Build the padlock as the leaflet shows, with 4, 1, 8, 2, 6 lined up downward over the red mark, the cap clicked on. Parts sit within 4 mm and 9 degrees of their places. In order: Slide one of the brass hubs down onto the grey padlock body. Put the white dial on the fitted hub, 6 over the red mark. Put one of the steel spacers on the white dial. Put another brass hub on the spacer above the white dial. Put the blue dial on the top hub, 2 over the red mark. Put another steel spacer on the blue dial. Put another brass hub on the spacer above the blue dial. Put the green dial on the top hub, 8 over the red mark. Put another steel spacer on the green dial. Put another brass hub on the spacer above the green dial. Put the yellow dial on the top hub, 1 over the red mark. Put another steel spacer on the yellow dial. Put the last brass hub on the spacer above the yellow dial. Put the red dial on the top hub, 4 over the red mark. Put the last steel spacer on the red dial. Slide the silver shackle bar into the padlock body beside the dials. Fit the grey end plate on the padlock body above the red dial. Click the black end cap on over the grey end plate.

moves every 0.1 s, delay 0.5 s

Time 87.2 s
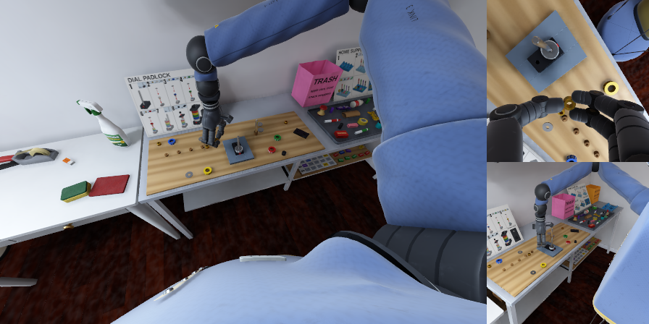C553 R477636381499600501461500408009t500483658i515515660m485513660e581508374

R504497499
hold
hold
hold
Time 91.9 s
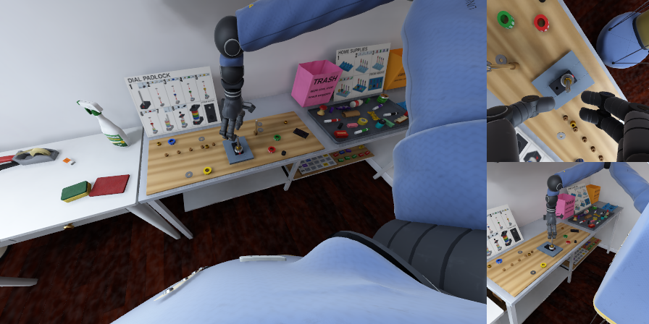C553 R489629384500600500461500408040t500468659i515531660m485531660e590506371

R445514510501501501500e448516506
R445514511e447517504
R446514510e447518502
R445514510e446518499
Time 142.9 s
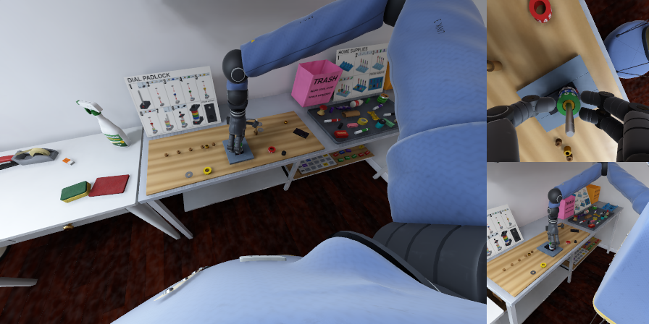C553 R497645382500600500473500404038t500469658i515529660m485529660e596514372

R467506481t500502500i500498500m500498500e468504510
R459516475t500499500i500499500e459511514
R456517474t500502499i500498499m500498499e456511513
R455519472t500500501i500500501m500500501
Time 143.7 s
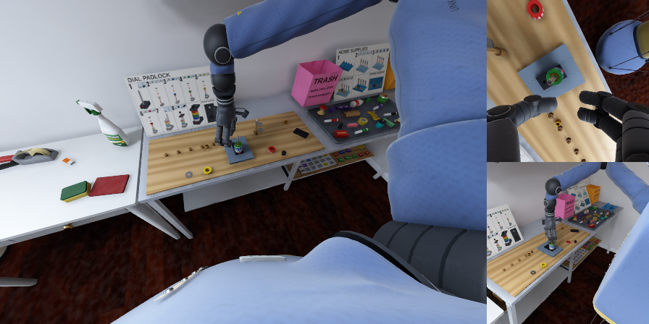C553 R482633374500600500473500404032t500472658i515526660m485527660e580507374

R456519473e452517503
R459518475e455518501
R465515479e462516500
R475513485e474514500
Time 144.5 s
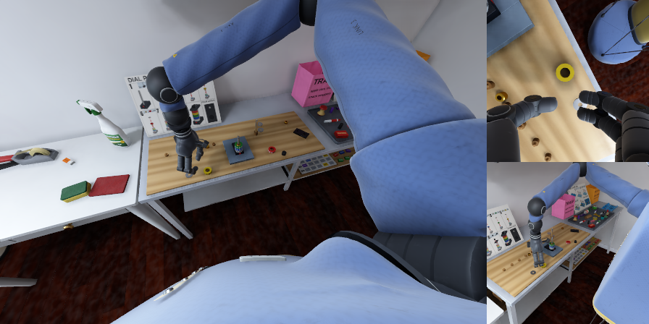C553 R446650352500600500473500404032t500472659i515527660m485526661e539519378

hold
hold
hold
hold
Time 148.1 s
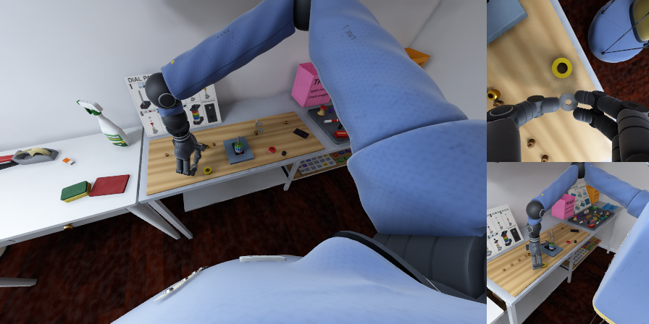C553 R452649356500600500473500404021t500476659i515520660m485520660e548518379

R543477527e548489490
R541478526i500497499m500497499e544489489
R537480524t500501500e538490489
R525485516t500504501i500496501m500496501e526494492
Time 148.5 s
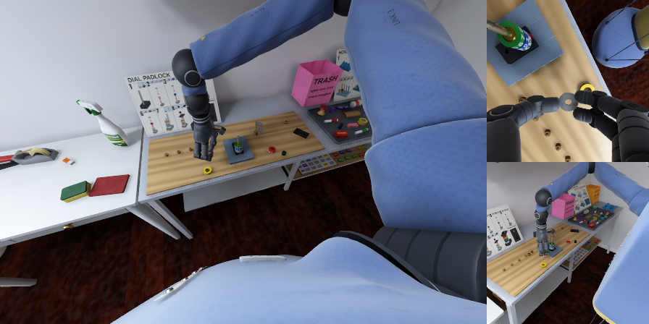C553 R470639368500600500473500404021t500476659i515519660m485520660e569511376

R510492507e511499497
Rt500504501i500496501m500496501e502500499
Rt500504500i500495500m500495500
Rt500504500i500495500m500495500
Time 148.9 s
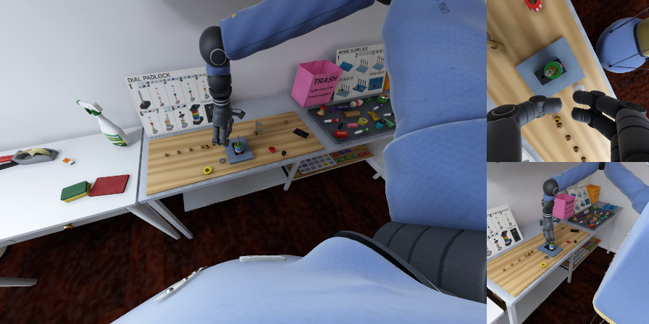C553 R487630379500600500473500404014t500480657i515516659m485516659e588506371

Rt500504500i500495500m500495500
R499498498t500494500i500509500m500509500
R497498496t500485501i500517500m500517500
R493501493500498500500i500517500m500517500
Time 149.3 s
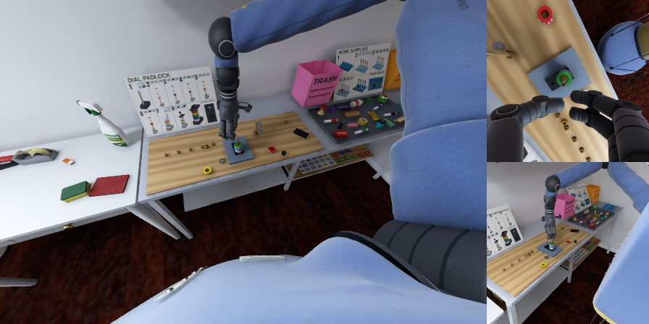C553 R489629381500600500473500404005t500484659i515512660m485512660e591505371

R488513488500493500500
R484526484500487500500
R482537481500480500500
R481539480500477501500t500500499e476520511
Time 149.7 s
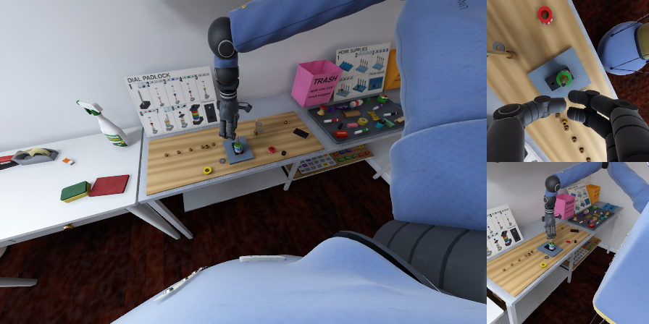C553 R489628381500600500473500404013t500480659i515516660m485516660e590505371

R483536481501480501500
R486529485501485501500
R491521489500491501500
R495514494
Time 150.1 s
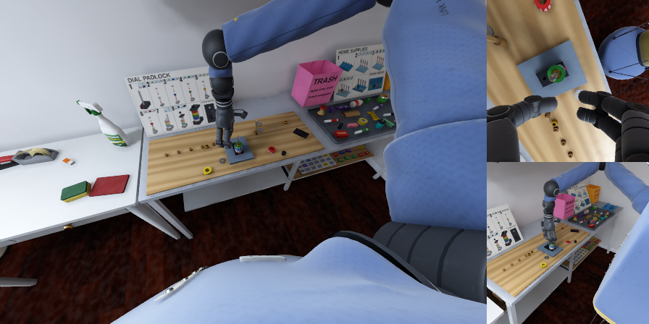C553 R483638375501600499490500400032t500472659i515526660m485526660e583510374

R498506497
hold
hold
hold
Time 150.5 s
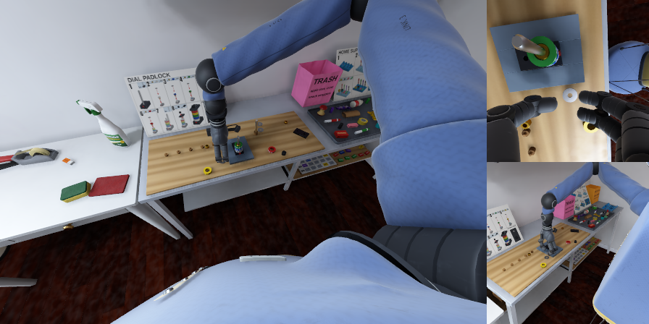C553 R478651369500600500513500401032t500472658i515526660m485526660e574517378

hold
hold
hold
hold
R499505499
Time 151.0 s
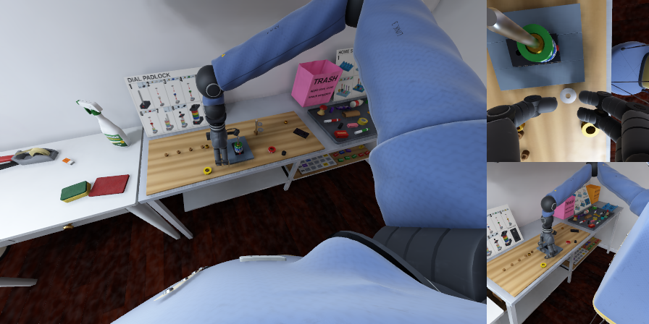C553 R477653369499600500514500401032t500472658i515526660m485526660e574518378

R499511500
R499515500
R499514499
R499510499
R499505499501500500500e497503501
R499501499
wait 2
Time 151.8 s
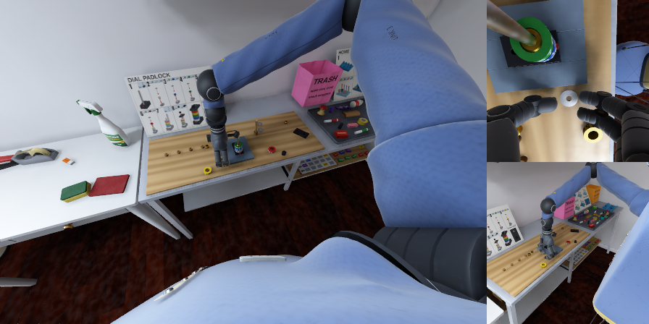C553 R477658369500600499514499401032t500472658i515526660m485526660e573522379

Rt500504500i500496500m500496500
Rt500505500m500495500
Ri500495500
Rt500503500i500496500m500495500
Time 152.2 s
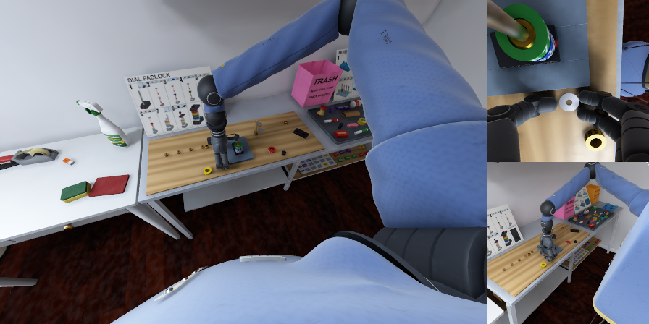C553 R477661369500600500514500401032t500472658i515526660m485526660e572523380

R500500499t500503500i500496500m500495500
Ri500496500m500495500
Rt500499500i500499500m500499500
Rt500501499i500499499m500498499
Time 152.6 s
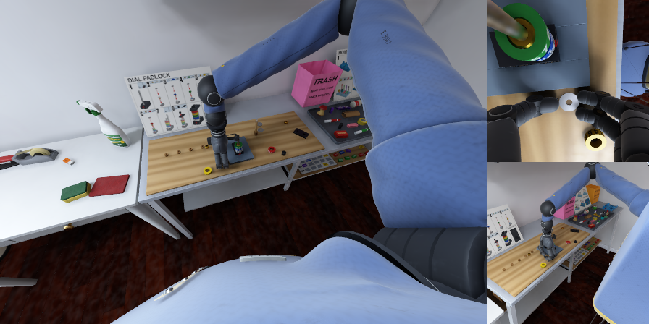C553 R477661369500600500514500401024t500476658i515523660m485522660e572523380

R500500499i500499499
R500495499t500503499i500497499m500497499
R500489500
R503478502
R507469505
R513462510t500504498e521476490
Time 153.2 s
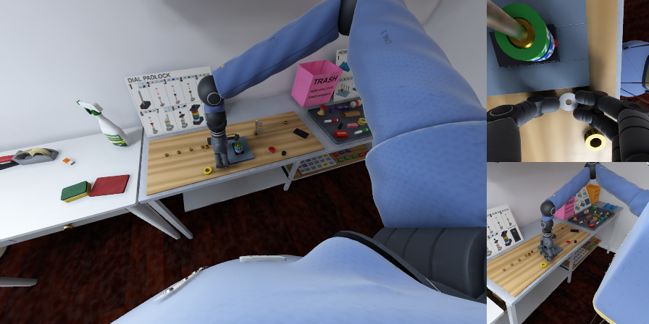C553 R477661369500600500514500401021t500476658i515520660m485520660e572523380

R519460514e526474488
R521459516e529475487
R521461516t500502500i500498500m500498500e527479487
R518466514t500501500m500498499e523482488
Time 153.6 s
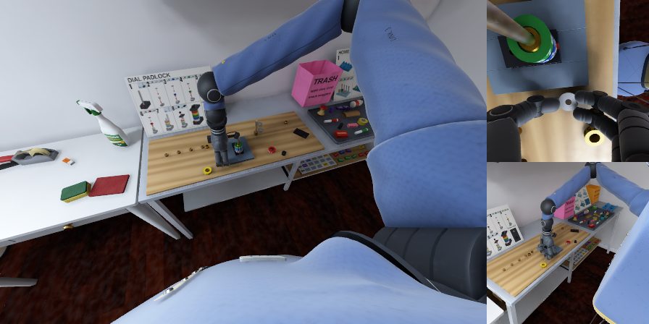C553 R478655370500600500514500401021t500476659i515520660m485519660e576518378

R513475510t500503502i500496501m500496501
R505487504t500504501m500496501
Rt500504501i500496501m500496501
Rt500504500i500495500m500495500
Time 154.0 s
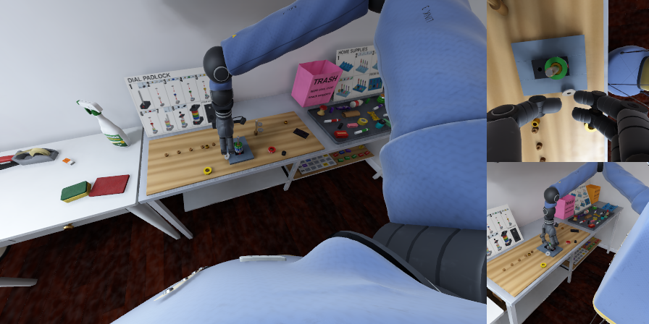C553 R486639376499600500514500401015t500480657i515518659m485517659e587507372

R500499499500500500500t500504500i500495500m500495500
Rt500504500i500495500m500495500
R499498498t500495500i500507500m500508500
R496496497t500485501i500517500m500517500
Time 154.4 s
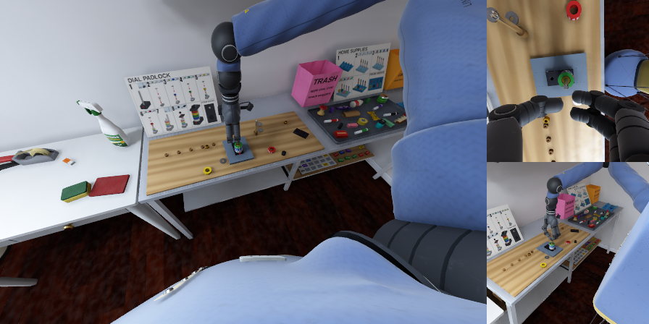C553 R491630380499600500514500401009t500483658i515514660m485514660e591503370

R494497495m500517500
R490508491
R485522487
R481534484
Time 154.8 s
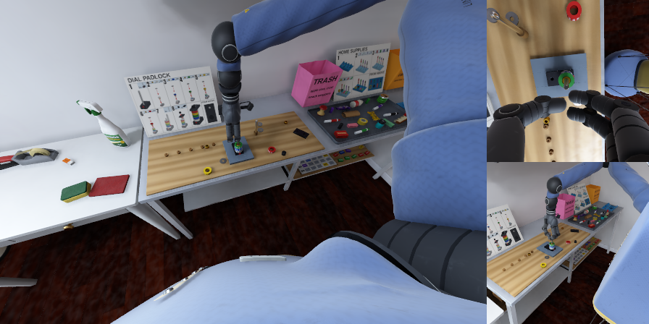C553 R491630380499600500514500401000t500487659i515509660m485508660e591503370

R479538482t500500499e472522513
R481536483500500499500e473522512
R484530485e477521510
R490522490
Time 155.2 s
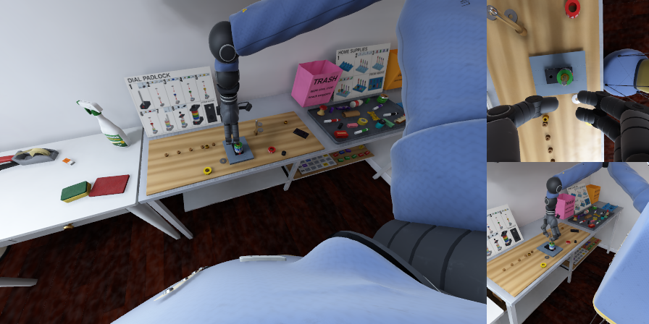C553 R488633378499600500514500401031t500472659i515526660m485526660e587506372

R494514494
R497506497
hold
hold
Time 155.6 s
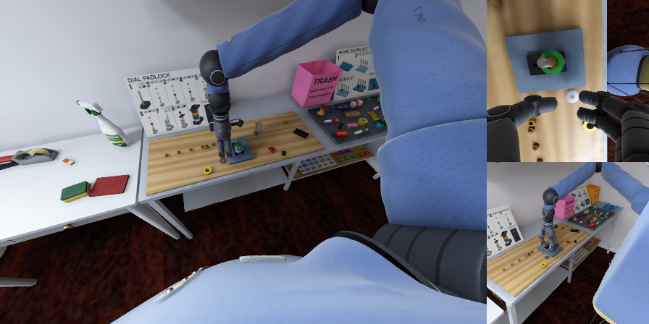C553 R480648371501600500514499401032t500472658i515526660m485526660e575514377

hold
hold
hold
hold
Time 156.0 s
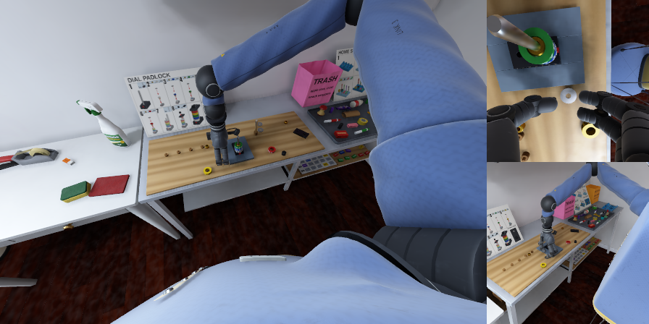C553 R478653369500600500514500401032t500472658i515526660m485526660e573517378

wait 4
R499505498
R498511498
R499515499
R499513500
R499510499
R499506499
R500502499
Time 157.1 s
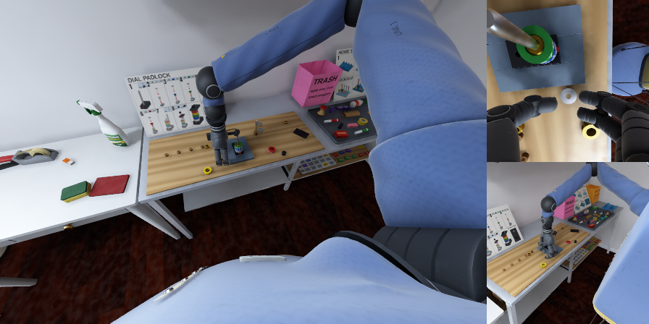C553 R478656369500600500514500401032t500472658i515526660m485526660e573519379

R500500499
hold
hold
Rt500505500i500495500m500495500
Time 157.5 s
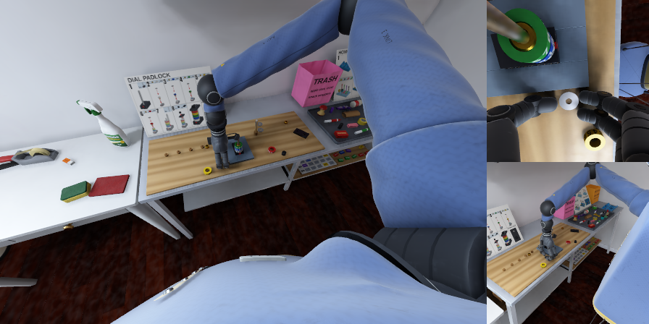C553 R478661369500600500514500401032t500472658i515526660m485526660e572523379

hold
Rm500495500
Rt500503500i500495500m500495500
Ri500495500m500495500
Rt500503500i500495500m500495500
Rt500498500i500501500m500495500
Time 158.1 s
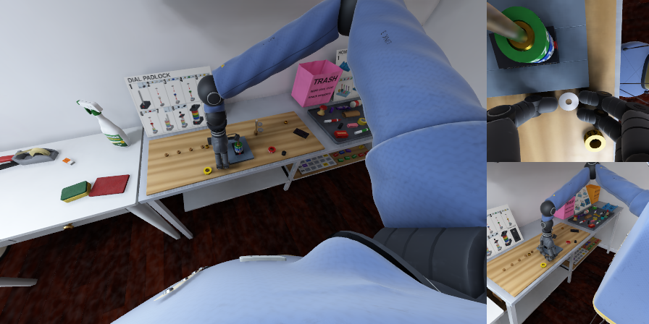C553 R478661369500600500514500401026t500475658i515524660m485523660e572523380

Rt500501499i500499499m500499499
Rt500503498i500497498m500499498
Rt500504499
Ri500496499
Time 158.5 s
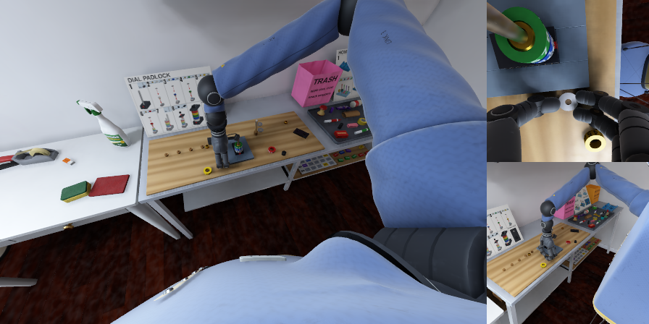C553 R478661369500600500514500401021t500477659i515521660m485519660e572523380

Rt500504499i500495499m500498500
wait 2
R500493499
R500485499
R499470499e506479494
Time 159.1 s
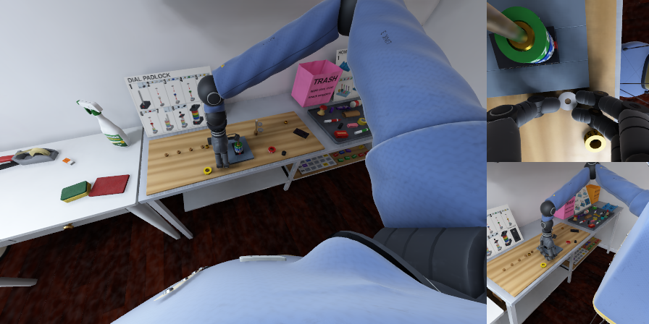C553 R478661369500600500514500401020t500477658i515521660m485517659e572523380

R499457499
R500448500
R503448502
R510454508e520474488
R519464515e526478488
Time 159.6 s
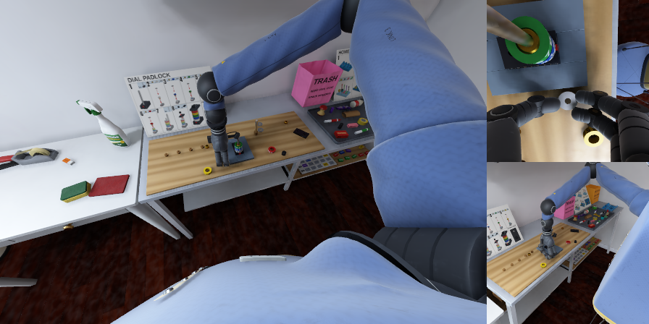C553 R478655369500600500514500401019t500477659i515521661m485517660e573518378

R525475521e530486489
R528485523500500500500e530495491
R523493519
R516496513
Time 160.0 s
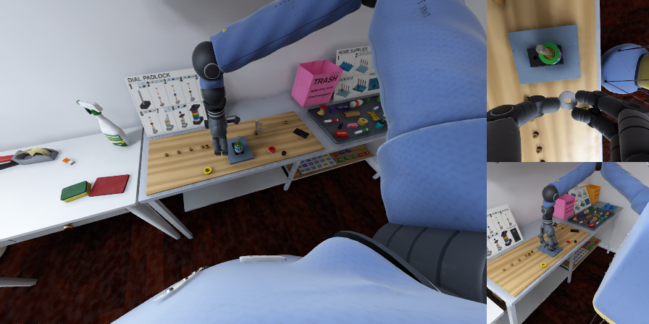C553 R480634371500600500514500401019t500477659i515521661m485517660e580506373

R507498505
hold
hold
hold
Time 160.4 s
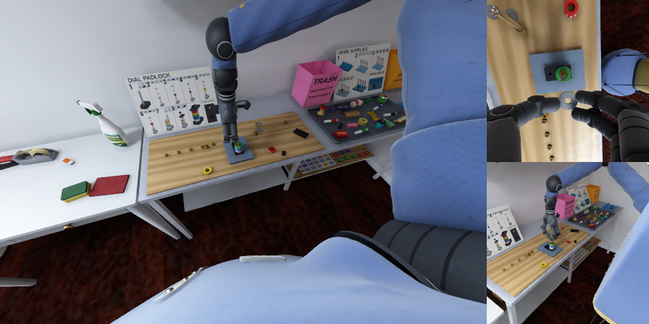C553 R490627380499600500514500401019t500477659i515521661m485517660e591502369

hold
hold
hold
hold
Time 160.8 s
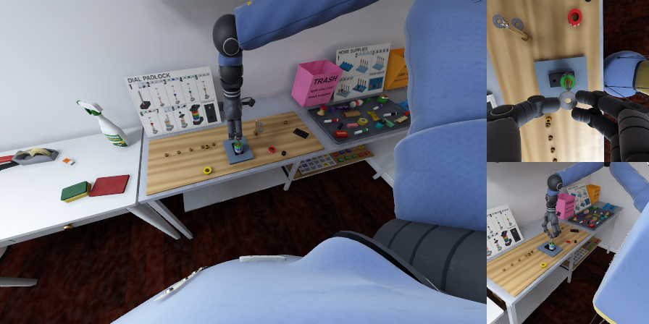C553 R492627381500600500514500401019t500477659i515521661m485517660e593502369

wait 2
R504503500
R509507501
R509510500
R506509499
R502508499
R500506499t500505498i500494497m500499500
R499503499
